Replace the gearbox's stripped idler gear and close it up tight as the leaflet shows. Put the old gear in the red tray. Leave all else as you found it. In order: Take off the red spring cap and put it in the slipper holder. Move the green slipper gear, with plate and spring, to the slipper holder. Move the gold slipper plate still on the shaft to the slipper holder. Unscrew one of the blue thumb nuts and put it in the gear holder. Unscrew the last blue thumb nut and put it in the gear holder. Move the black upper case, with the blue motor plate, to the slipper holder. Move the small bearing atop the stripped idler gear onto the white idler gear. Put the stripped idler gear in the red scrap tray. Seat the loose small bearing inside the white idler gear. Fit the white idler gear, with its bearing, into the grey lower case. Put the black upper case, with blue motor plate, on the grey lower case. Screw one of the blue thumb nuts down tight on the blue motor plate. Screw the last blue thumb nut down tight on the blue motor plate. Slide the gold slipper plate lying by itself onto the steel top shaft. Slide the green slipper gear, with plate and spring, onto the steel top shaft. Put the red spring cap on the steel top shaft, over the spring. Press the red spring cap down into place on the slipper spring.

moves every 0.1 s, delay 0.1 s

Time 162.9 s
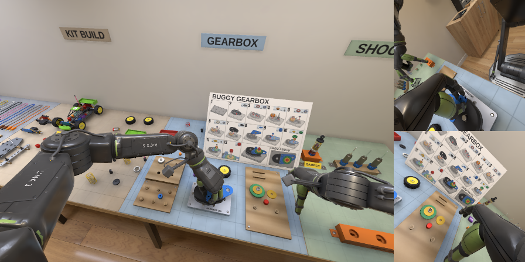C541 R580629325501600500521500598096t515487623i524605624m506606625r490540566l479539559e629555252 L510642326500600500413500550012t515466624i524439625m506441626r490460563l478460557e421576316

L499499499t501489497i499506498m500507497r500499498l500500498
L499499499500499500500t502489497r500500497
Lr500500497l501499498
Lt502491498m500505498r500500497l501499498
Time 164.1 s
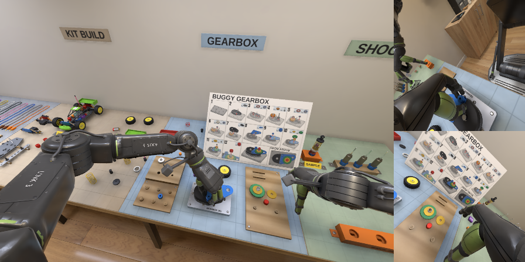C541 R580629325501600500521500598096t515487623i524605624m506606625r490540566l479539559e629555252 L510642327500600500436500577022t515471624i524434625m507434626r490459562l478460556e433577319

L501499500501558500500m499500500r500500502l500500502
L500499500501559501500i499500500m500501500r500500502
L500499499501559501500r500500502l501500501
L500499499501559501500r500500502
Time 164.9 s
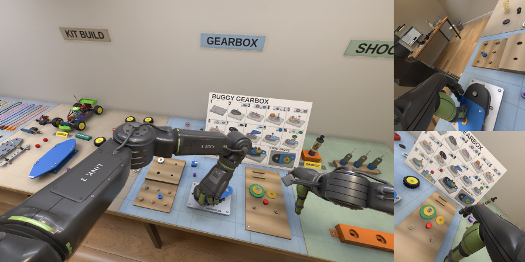C541 R580629325501600500521500598096t515487623i524605624m506606625r490540566l479539559e628555252 L510642327501600500580500560024t515473624i523433625m507433625r490460566l479461559e464571320

L499499498501559500500e506480501
L499499498501559500500
L499499498500558500500
L498499498500558500500e487484504
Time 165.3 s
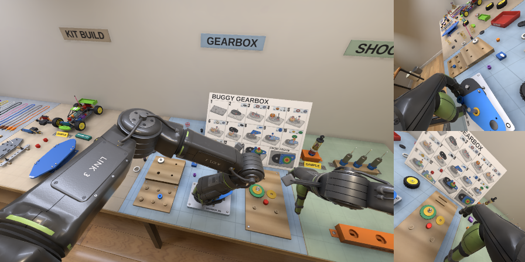C541 R580629325501600500521500598096t515487623i524605624m506606625r490540566l479539559e628555253 L510642327500600500594500467024t515473624i523433625m507433625r490460566l479461560e466560321

L498498498501558500500e479486504
Re500501501 L499498498501558500500e467497506
Re500500501 L499498499500558499500e454506505
L499498499501557499500
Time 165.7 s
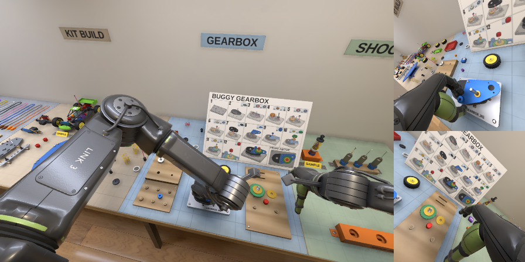C541 R580629325501600500521500598096t515487623i524605624m506606625r490540566l479539559e628555253 L510642327499600500536500407024t515473624i523433625m507433625r490460566l479461560e452557324

L499499499501555499500
L499498498501546499500
L499498498501533499500
L499499499500518499500
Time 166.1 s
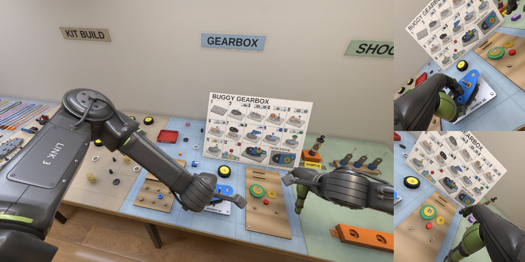C541 R580629325501600500521500598096t515487623i524605624m506606625r490540566l479539559e629555252 L510642326500600500470500405024t515473624i523433625m507433625r490460566l479461560e441552323

hold
hold
hold
L499499500500499500500t500495500i500504500m500504500
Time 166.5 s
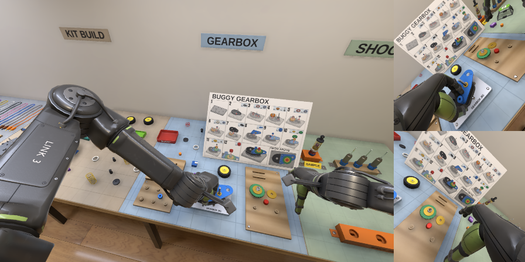C541 R580629325501600500521500598096t515487623i524605624m506606625r490540566l479539559e629555252 L510642326500600500455500411024t515473624i523433625m507433625r490460566l479461560e437551323

hold
L499499499500499500500i500504500m500504500
L499499499500496500500t500496500i500504500m500504500
L499499499500487500500t501497499i500501499m500502499
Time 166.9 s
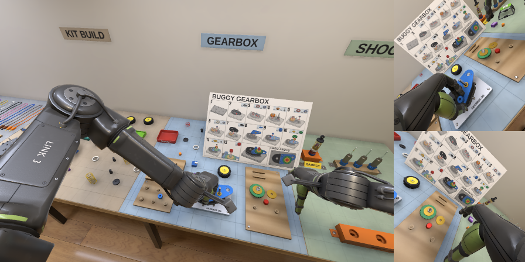C541 R580629325501600500521500598096t515487623i524605624m506606625r490540566l479539559e629555252 L510642327500600500458500409014t515467624i523438625m507438625r490460566l479461560e437551323

L499499500500475500500t501492497i500503498m500504498r500500498l500499498
L500500500500460500500t501490497i499504499m499504498r500500497l501500497
L500500501500448500500l501500497
L500499501499443501500t502490497i499504499m500504499r500500497l501500497
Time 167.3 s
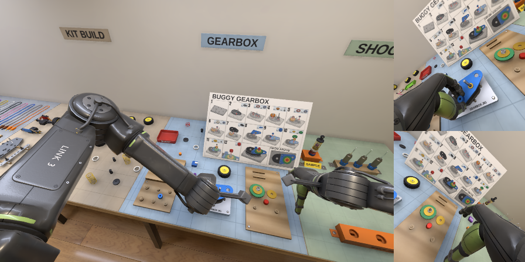C541 R580629325501600500521500598096t515487623i524605624m506606625r490540566l479539559e629555253 L510642327501600500511500401011t514465624i523440625m506440624r490460563l479461557e448558324

L499500501499441501500t502488496i499504498r500500497
L498500501500441501500t502486495i499505498m500505498r500500497l500500498
L498500501500441501500r500500497l500500498e529513494
L498501501499441500500i500506499m500506498l500500498e529500495
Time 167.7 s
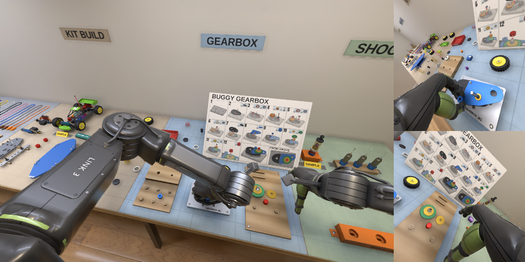C541 R580629325501600500521500598096t515487623i524605624m506606625r490540566l479539559e628555253 L510642327500600500576500435010t515465623i523440624m506440624r490460560l479461554e458567322

L498500501499442500500m500505498r500499497l500499498e524494496
L498500501499442500500e514500497
L499500501500441500500
L499500501500441500500r499499499l500499499
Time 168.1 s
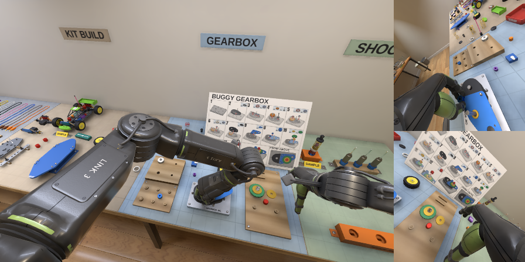C541 R580629325501600500521500598096t515487623i524605624m506606625r490540566l479539559e628555253 L510641327500600500599500515009t515464623i524441625m506440624r491459557l479460552e467566321

L498500501499441499500
L498500501499441499500
L499499501500442499500i498506498m500506498r500498499l500499499
L499499500500442499500
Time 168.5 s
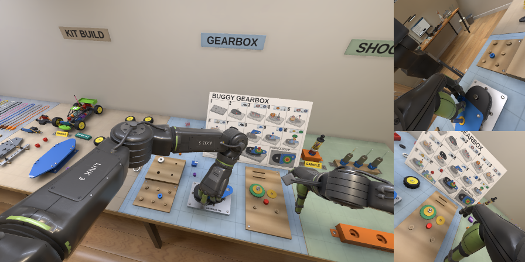C541 R580629325501600500521500598096t515487623i524605624m506606625r490540566l479539559e629555252 L510641327500600500543500590009t515464623i524440625m506439624r490458556l478458551e459573321

L499499500500442499500
L498500499499442499500
L498499499499441499500t500490497e446510494
L498499499500442499500t500488496i498508497
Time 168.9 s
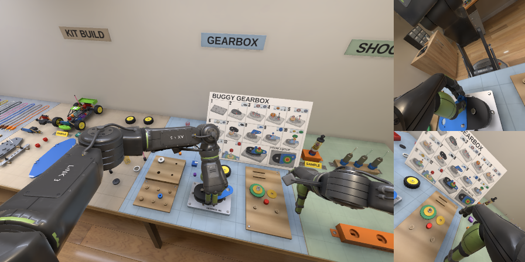C541 R580629325501600500521500598096t515487623i524605624m506606625r490540566l479539559e629555252 L510642327500600500459500591009t516464623i524440625m507440624r490457556l478458550e437576320

L498499498500444499500
L499499498499454499500
L499499499499467499500i499507497
L500498499499482499500
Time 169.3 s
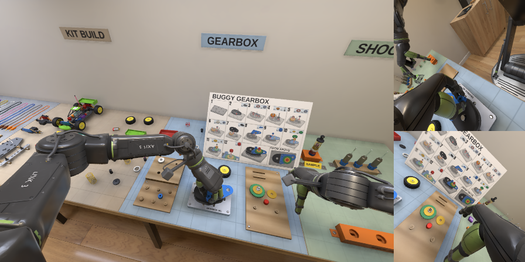C541 R580629325501600500521500598096t515487623i524605624m506606625r490540566l479539559e629555252 L510642326500600500413500550009t516464623i523440625m507440625r490457556l478458550e423576317

hold
L500499499500499500500
hold
hold
L499498499t499488496
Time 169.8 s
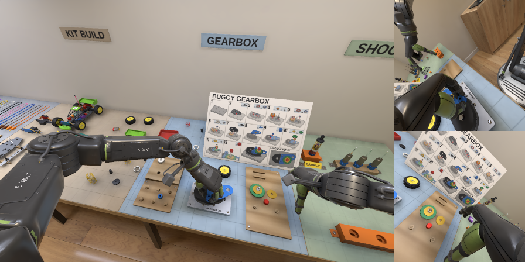C541 R580629325501600500521500598096t515487623i524605624m506606625r490540566l479539559e629555252 L510642326500600500408500540009t516464623i524440624m507440624r490457556l478458550e419576316

L499496500t499489497i499506498
hold
Lt500490497i499505499m500504498
Lt500491497
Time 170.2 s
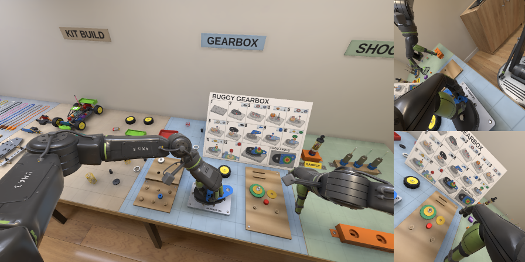C541 R580629325501600500521500598096t515487623i524605624m506606625r490540566l479539559e629555252 L510641326500600500409500540009t515464624i524441624m507440625r490457556l478458550e419575316

hold
hold
L499493499
L498488499
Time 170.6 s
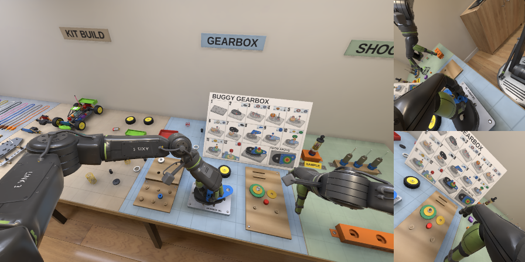C541 R580629325501600500521500598096t515487623i524605624m506606625r490540566l479539559e629555252 L510641326500600500409500540009t515464624i524440625m507439625r490457556l478458550e419575316

L494486500
L487488500t500492497
L472493503
L459498506
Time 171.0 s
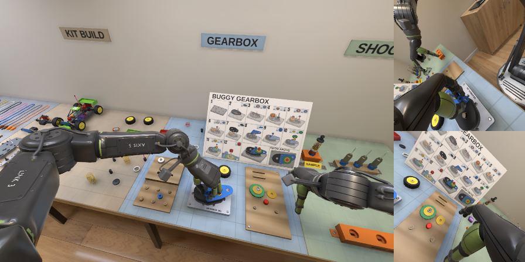C541 R580629325501600500521500598096t515487623i524605624m506606625r490540566l479539559e629555252 L507636327500600500408500540009t515464624i524440625m507439624r490457556l478458550e416573315

L450501506
L447502506
L446502507
L446501507501500501500
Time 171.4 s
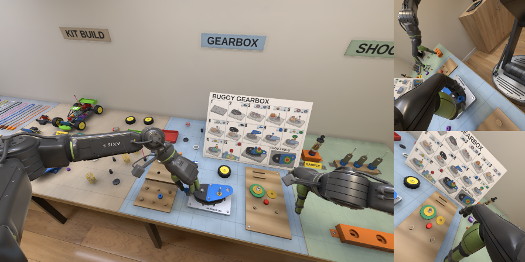C541 R580629325501600500521500598096t515487623i524605624m506606625r490540566l479539559e629555252 L487636329500600500408501540010t515465623i524441625m507439624r490457556l478458550e402572307

L446502507
L448503507
L456509506
L465515504
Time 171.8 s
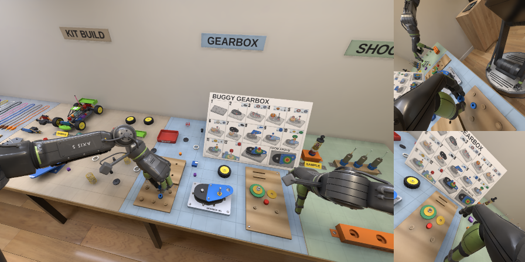C541 R580629325501600500521500598096t515487623i524605624m506606625r490540566l479539559e629555252 L465638333500600500408500540010t515465623i524441625m507439624r490457556l478458550e390570297

L478521503
L489524502
L496520500
L499513499
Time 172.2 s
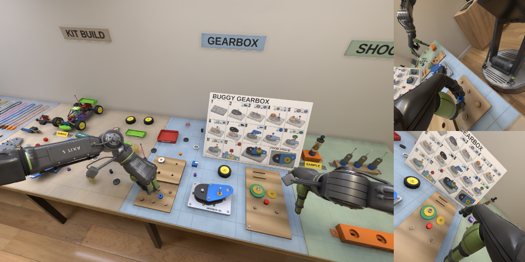C541 R580629325501600500521500598096t515487623i524605624m506606625r490540566l479539559e629555253 L454648334500600500408500540010t515465623i524441625m507439624r490457556l478458550e388573294

hold
hold
L500499499
hold
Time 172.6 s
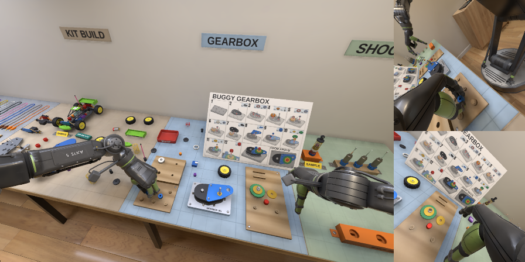C541 R580629325501600500521500598096t515487623i524605624m506606625r490540566l479539559e629555253 L454650334500600500409500540010t515465623i524441625m507439624r490457556l478458550e389573294

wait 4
L502498499
hold
hold
hold
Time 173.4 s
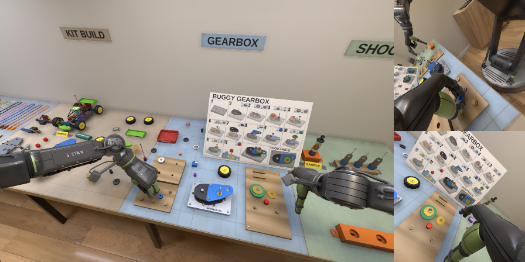C541 R580629325501600500521500598096t515487623i524605624m506606625r490540566l479539559e629555252 L454650334500600500409500540010t515465623i524441625m507439624r490457556l478458550e389573294

L500500499
L500502499
L500504499
L499505499
L499505499
